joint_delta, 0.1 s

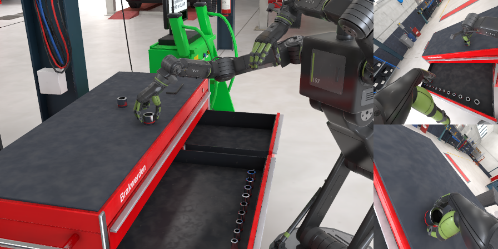R joints 70 34 -48 61 -139 75 -149, 684 -337 990, 0 0 -100, 96 -27 -1, 38, tips 15 20 124, 24 74 125, 6 73 125, -10 41 64, -21 40 58. L joints 131 11 -84 107 96 -95 96, 358 -46 1221, 0 0 -100, -100 0 0, 96, tips 15 12 123, 21 -106 124, 4 -106 125, -13 -107 122, -28 -104 102. Torso joints 431. Camera 1309 1098 1606, -45 -81 -38, -87 49 -3

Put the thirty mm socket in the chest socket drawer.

R519499500498506516495484t502520495i499489498m500490497r500500497l501499498 L500501500501500500500500
